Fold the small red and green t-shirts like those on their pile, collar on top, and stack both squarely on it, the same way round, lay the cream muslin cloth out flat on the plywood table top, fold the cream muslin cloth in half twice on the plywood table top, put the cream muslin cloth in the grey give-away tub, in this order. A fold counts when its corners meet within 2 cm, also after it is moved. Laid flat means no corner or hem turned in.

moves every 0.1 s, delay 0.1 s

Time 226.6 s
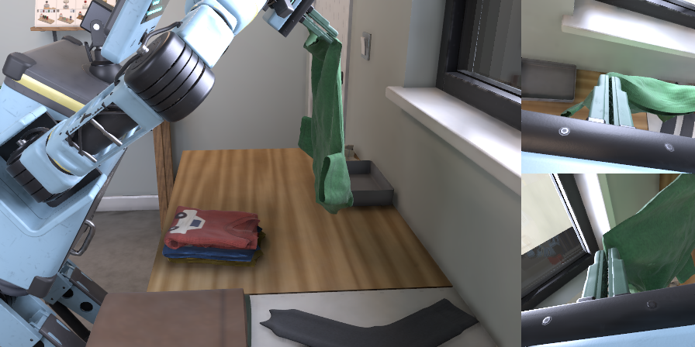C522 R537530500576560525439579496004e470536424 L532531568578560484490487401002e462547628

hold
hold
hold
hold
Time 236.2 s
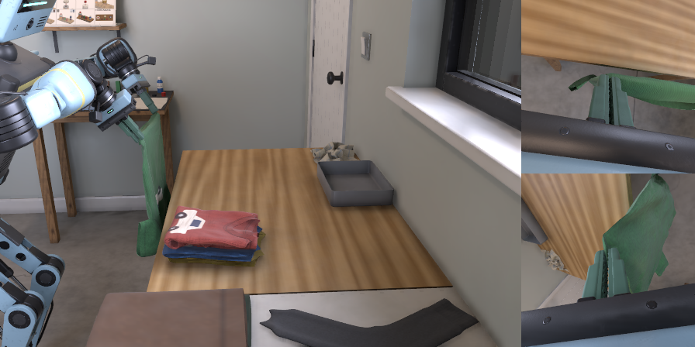C522 R420608577552582524416554495004e376572489 L416608650554582483495482402002e359580730

R506518501500500504500 L506518501500500504500
R506516500500500503500 L506516500500500503500
R503510500500500502500 L503510500
R501503500
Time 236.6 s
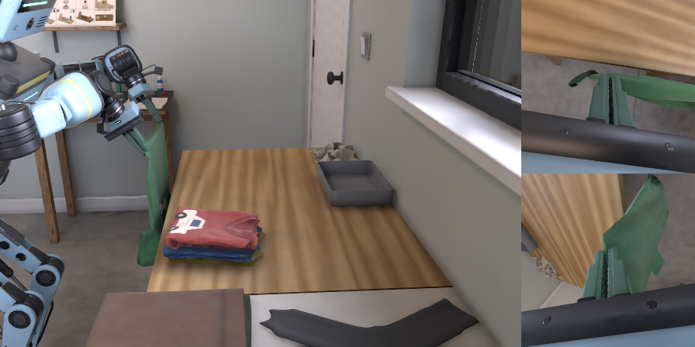C522 R423615577547585524414550495004e377575490 L418615650550585482496482402002e359584729

L500499501500500500500
hold
hold
hold
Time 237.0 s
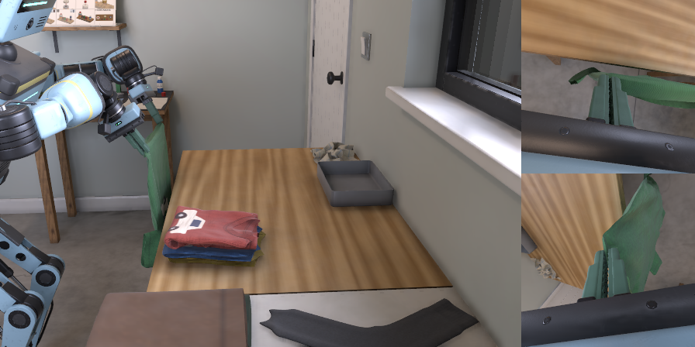C522 R423615577547585524413550495004e377575490 L418615651550585482496482402002e359583729

hold
R506504500500500502500e501499501 L505505500500500502500
R512510501499500504500e504501504 L511510501500500504500
R516514501499500505500e506504507 L516513501500500505500
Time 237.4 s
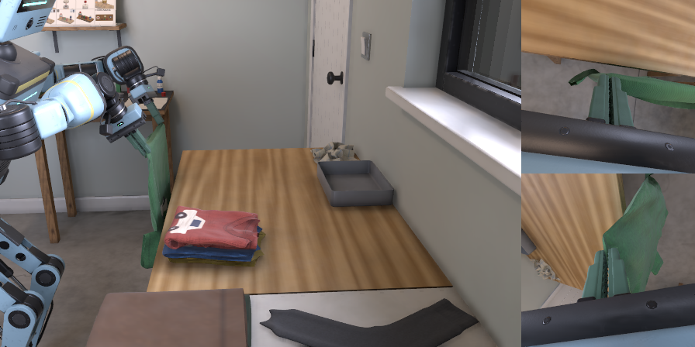C522 R425617577545586524412548495004e378575491 L420617651548586482496482402002e360584728

R518515501500500506500e506506507 L518514501499500506500
R520515501500500506500e507506509 L520515501499500506500
R521516501499500507500e509505513 L521516501500500507500
R522518502499500507500 L522517501500501507500
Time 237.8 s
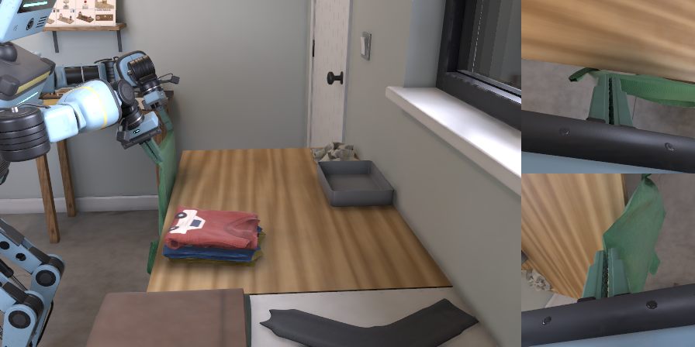C522 R433623578537590523408539494004e381577495 L429623651539590482498481402002e364586724

R522517502500500506500 L522517501499501506500
R520517502500500506500 L520517501499500506500
R519514502500500506500 L518514501499500506500
R517513501500500505500 L517512501500500505500
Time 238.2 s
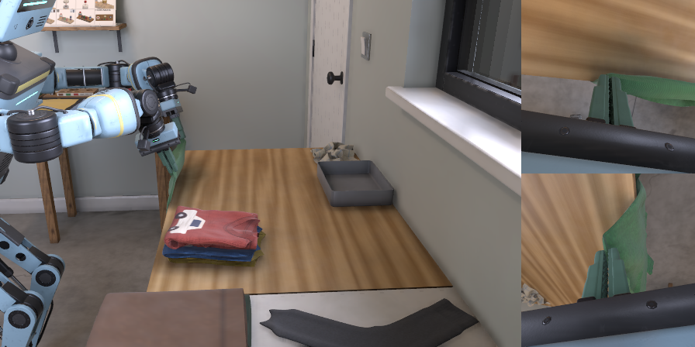C522 R442631578528593523405530494004e385581502 L438631652530593481500480402002e369589718

R514510501500500504500 L514510501500500504500
R508505500 L508506500
L502502500
R499500500
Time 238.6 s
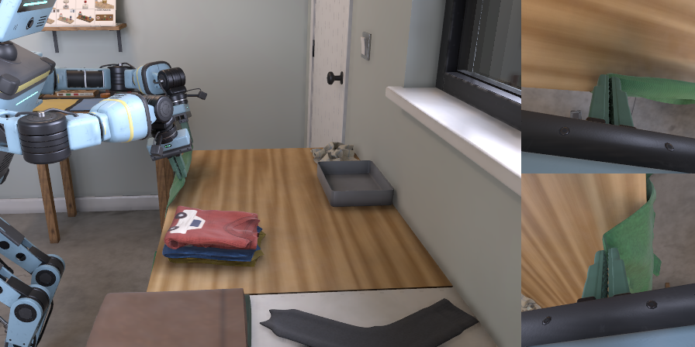C522 R446633578524594523404526494004e386582505 L442634652527594481500480402002e371590715

hold
hold
B504500500
B516500500
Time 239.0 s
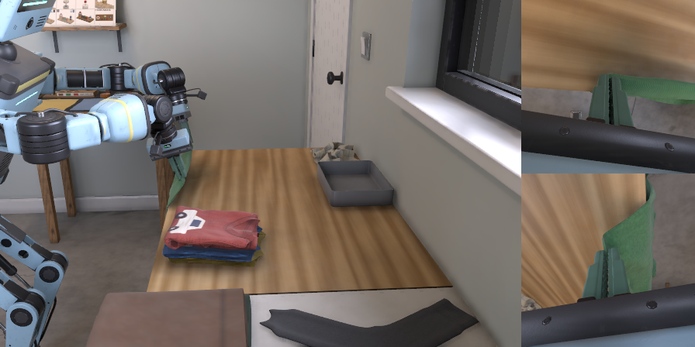C522 R446633578524594523404526494004e387582505 L442633652527594481500480402002e371590715

B531499500
B545499500
B553499500
B554499500
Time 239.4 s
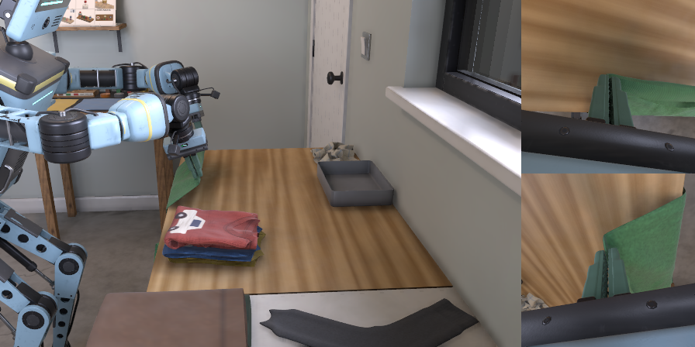C522 R464634579524594523404526494004e404582505 L459634653527594481500480402002e388590716

B549499500
R499499500 B539499499
B524499499
hold
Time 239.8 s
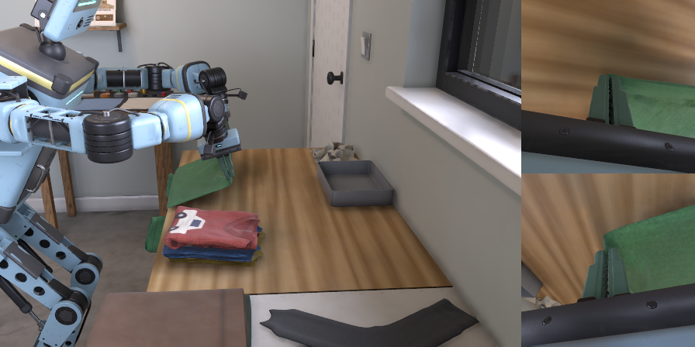C522 R482634580524594523404526494004e421582506 L478634654526595481500480402002e406590717

hold
hold
hold
hold
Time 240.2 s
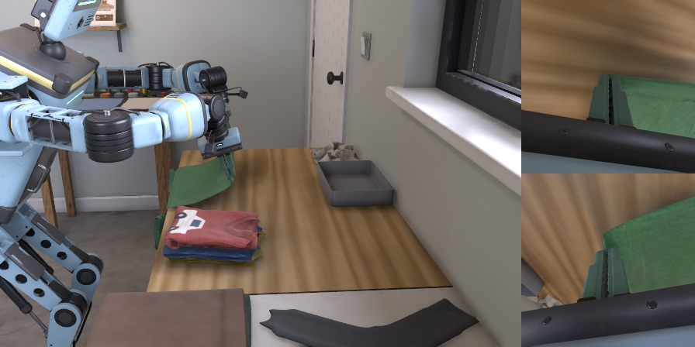C522 R481633580524594523404526494004e421582506 L476633654527594481500480402002e406590717

hold
hold
hold
hold
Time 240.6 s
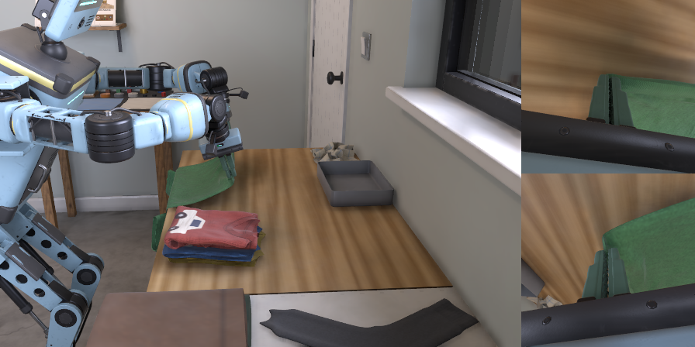C522 R481633580524594523404526494004e421582506 L476633654527594481500480402002e406590717

hold
hold
hold
hold
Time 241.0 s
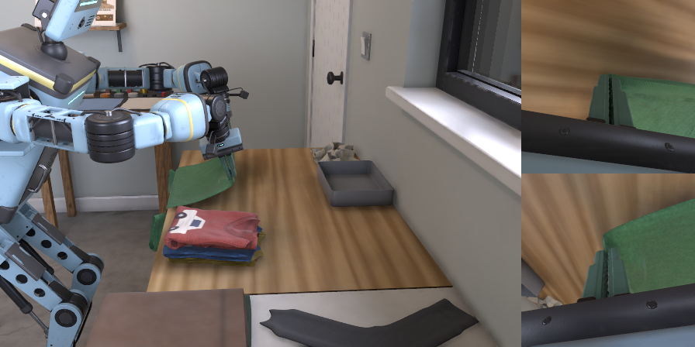C522 R481633580524594523404526494004e421582506 L476633654527594481500480402002e406590717

hold
hold
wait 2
B502500500
B512500500
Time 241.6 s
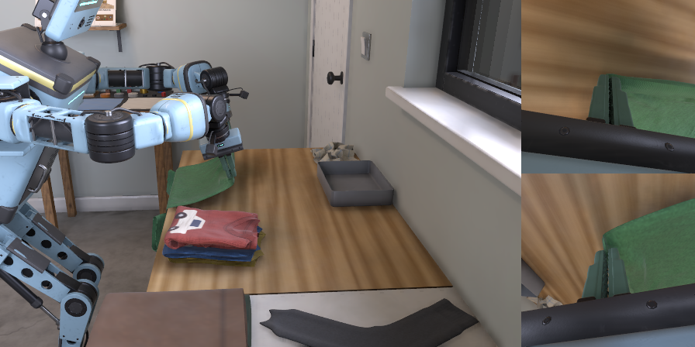C522 R481633580524594523404526494004e421582506 L476633654527594481500480402002e406590717

B527500500
B542500501
B552499501
B558499501
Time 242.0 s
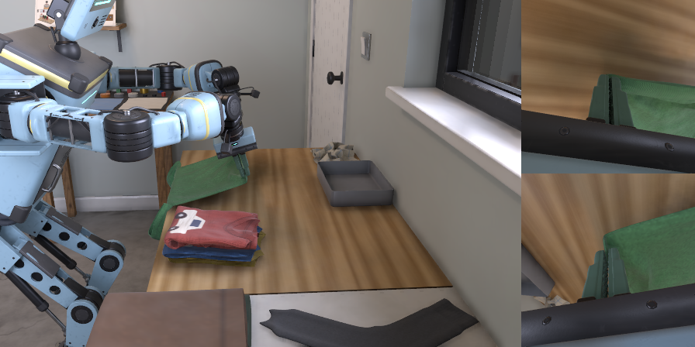C522 R497633581524594523404526494004e437582507 L492633655527594481500480402002e422590718

B558499501
B555500501
B547500501
B536500501
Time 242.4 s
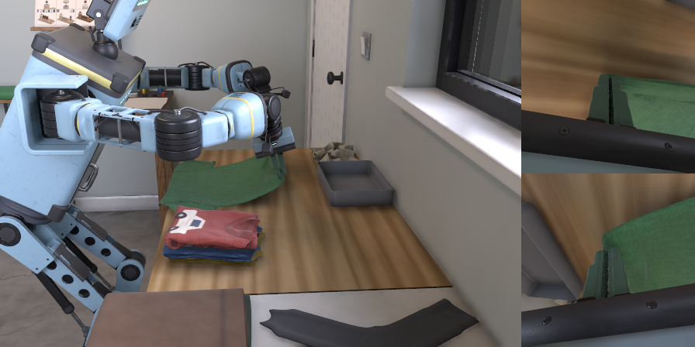C522 R521634583524594523404526494004e461582509 L517634657527594481501480402002e445590720

B521499500
hold
hold
hold
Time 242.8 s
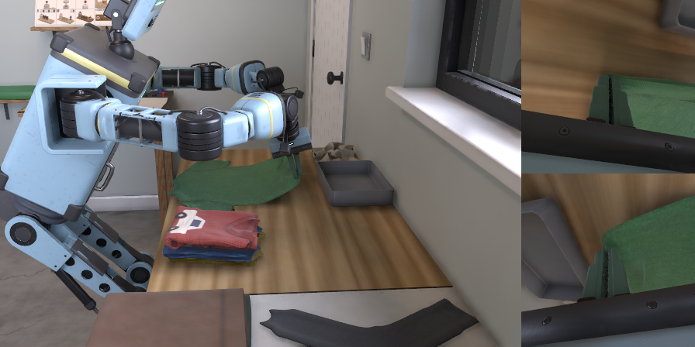C522 R526634583524594523404526494004e467582509 L521633657527594481501480402002e451590720

hold
hold
hold
hold
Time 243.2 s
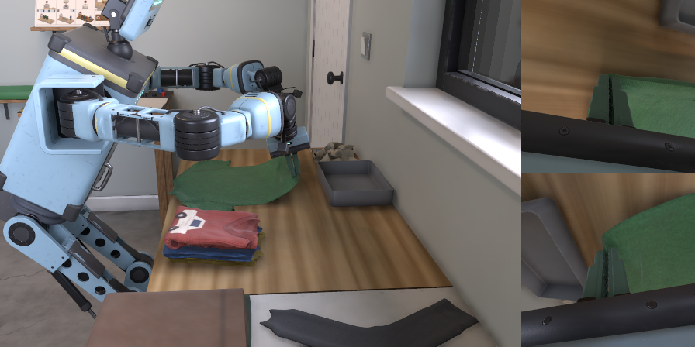C522 R526634583524594523404526494004e467582509 L521634657527594481501480402002e450590720

hold
R504505500499500502500 L504504500501500502500
R508509500498500503500 L508509500501500503500
R509512501497501504500 L510512500502500504500
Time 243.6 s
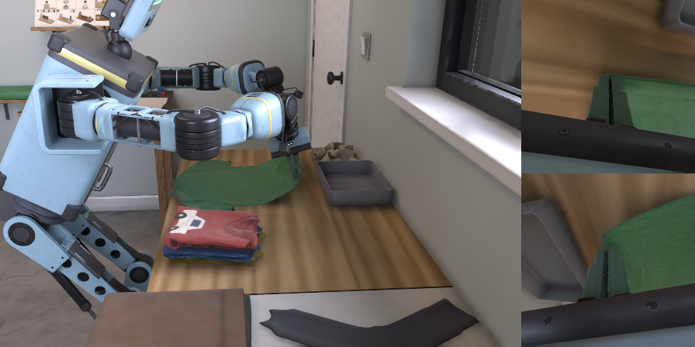C522 R528635583522595521403524493004e468583512 L523635657525595482501481402002e452590718

R509512501497501504500 L510512501502499504500
R509512501497501504500 L510512501502499505500
R509513500497501505500 L510514501503500505500
R509515500496501505500 L509515500503500505500
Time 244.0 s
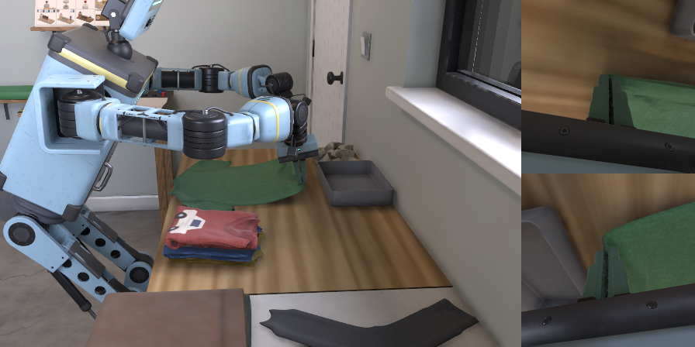C522 R532641584516597517402517494004e470584518 L527641658518597485503485401002e456591711

R508517500496500505500 L509517500503499506500
R508519501496500506500 L509519500504499506500
R507519500495501506500 L508520500504500506510
R505515500495501505500 L506516501503500506505
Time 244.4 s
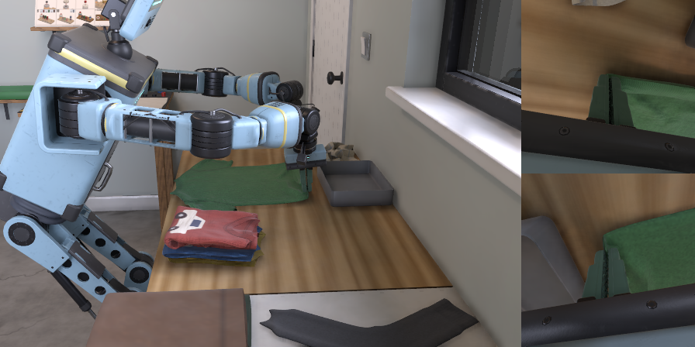C522 R535649584507599510400508494004e473588528 L531649658509599491505490401009e460593702

R503509500496500504509 L503510501503499505503
R502503500 L501504501
R501501499499500499516 L501500502502500500516
R501500499
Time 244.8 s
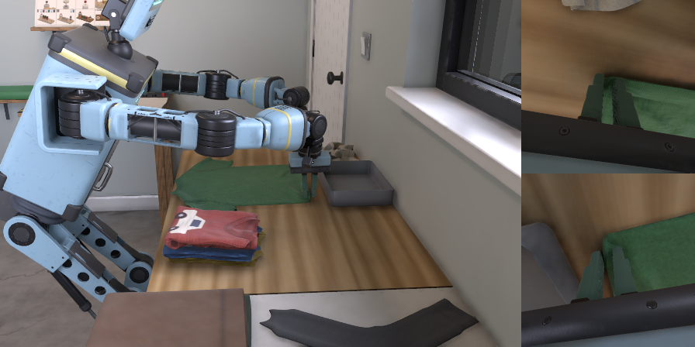C522 R536651584504600506400504494022e474588532 L532652659504600494506494400022e461593697

R502499498499500498504 L501499502501500500504
R505495498499499497500 L502495503501500498500
R508491498500498495504 L503488504501500496504
R509488498500497494500 L504483505500500495500
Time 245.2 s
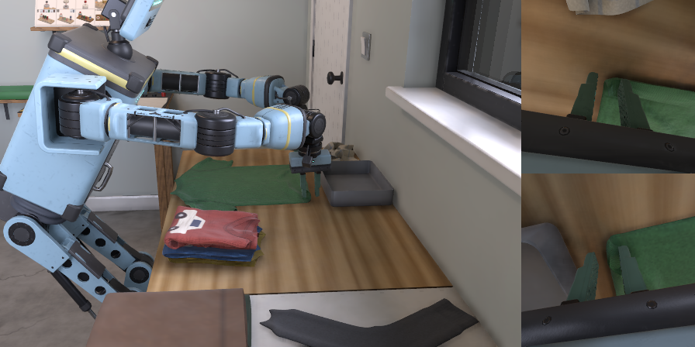C522 R538649583508599506401509492030e474587531 L533649660507600496506495400030e461592699

R507486496500496494500 L503481505500500496500
R504485496499491496500 L500482506500500497500
R500485495499487498500 L498484506
R496486496498485499500 L496486507500500499500
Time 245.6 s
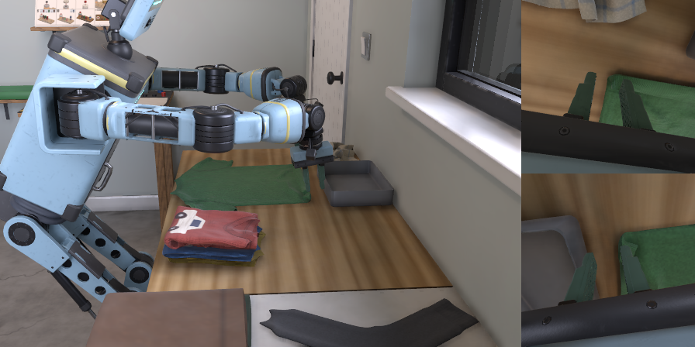C522 R540643581514599506403515480030e473584528 L533641662512599495505495400030e460588703

R495487495498486499500 L493487507
R494487495498486499500 L491487508
R492487495498487500500 L490487507500500499500
R490487495498488500500 L488488508
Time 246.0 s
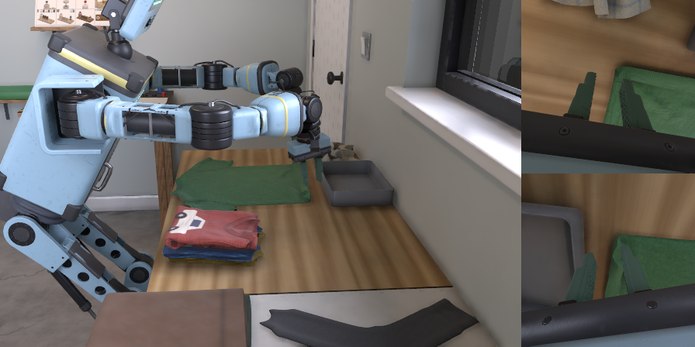C522 R537637579514599506410515460030e472581524 L530636665513599495505495400030e457586709

R490487495499488499500 L487490508
R490488495499489499500 L487491507500500500500
R489489495498489500500 L488491507500500499503
R488490495498490500500 L488492508
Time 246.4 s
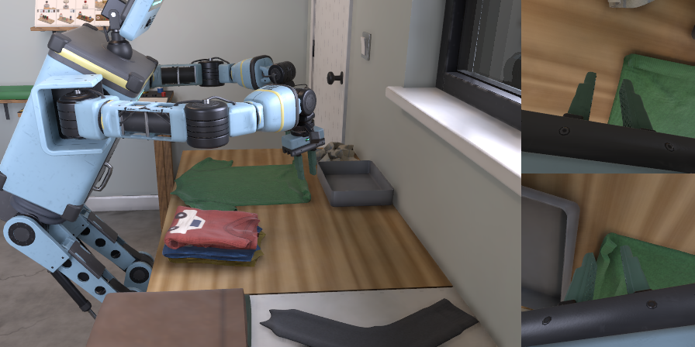C522 R532632577514599506418515444030e471578519 L524631668514599495505495400031e454585715

R488491496499492499500 L489493507
R493495497500495500500 L493496504
R498498499
hold
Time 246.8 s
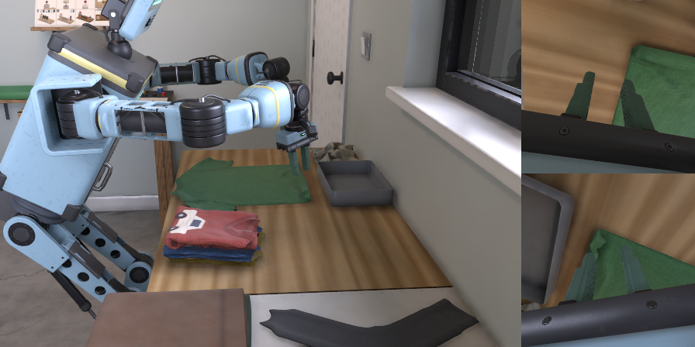C522 R529629576514599506423515438030e469577516 L521629670514599495505494400033e452584719

hold
hold
hold
R496501502499496500507 L497501496501500500504
R493502504498492499512 L495502492501500500510
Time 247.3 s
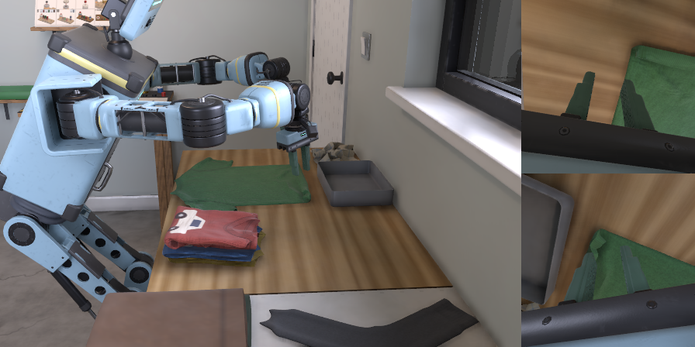C522 R529630576513599506424514436037e470577516 L521630670514599496505495400037e452584718

R492503504498491499500 L494503491
R492503504498490500506 L494504491501500500506
R492503505498489500500 L494504490
R491504506497488499507 L494505489501500500507
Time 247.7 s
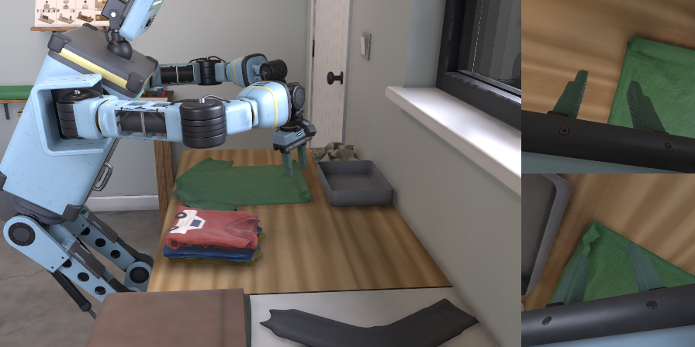C522 R525631578513599505435512425048e469577516 L518631666514599497505496400049e452585718

R491505506497488499500e501498502 L494506489
R491505507497487500508e501497503 L494506488501500500507
R492506508497487500500 L495507488
R492507508498486499508 L495508487501500500508
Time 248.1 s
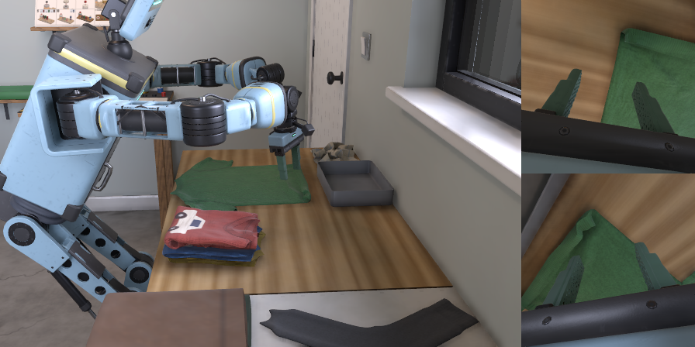C522 R521634582513599503453509412070e470577517 L515634660514599498505497400070e453586716

R492508508497485499500 L496509487502499500500
R493508508497485500508 L496509487502499500509
R493509509497485500500 L497510486
R494510509497485499504 L498511486501500500503
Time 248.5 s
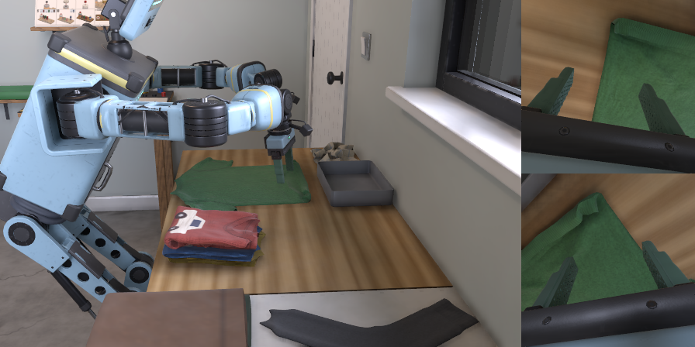C522 R518637585514599502472505404079e471578518 L514638655514599500506499400080e455588712

R495512510497486499500 L499512484
R495514512498488499503 L499514482500500499503
R495516513499489498500 L500516482
R496517513499490498503 L501518482500500498503
